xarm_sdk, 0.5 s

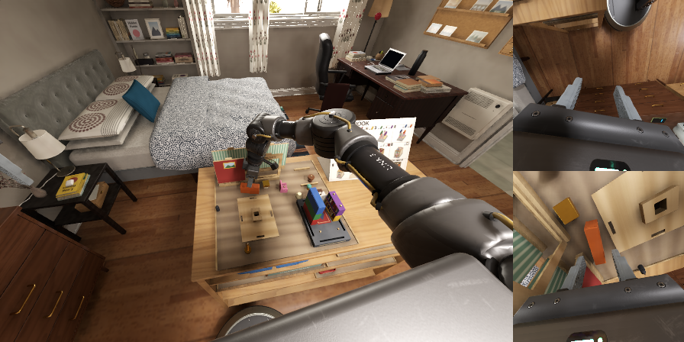R 642 -131 99, 5 16 -99, -94 34 1, 48. L 421 361 462, 0 0 -100, -90 44 0, 59. Base. Head -15 47. Camera 128 -20 713, 66 -18 -73, -26 -96 0
right.set_servo_cartesian([641.5, -130.6, 99.4, 179.6, 9.9, -110.2])
right.set_gripper_position(373)
left.set_servo_cartesian([420.5, 361.2, 461.7, -180.0, -0.1, -115.8])
left.set_gripper_position(456)
base.move(0.0, 0.0, 0.0)
head.move(-15.2, 46.5)

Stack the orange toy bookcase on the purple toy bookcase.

right.set_servo_cartesian([644.2, -129.4, 94.2, 180.3, 10.1, -110.9])
left.set_servo_cartesian([420.1, 360.3, 462.1, -180.0, -0.1, -115.8])
base.move(0.2, 0.0, 0.0)
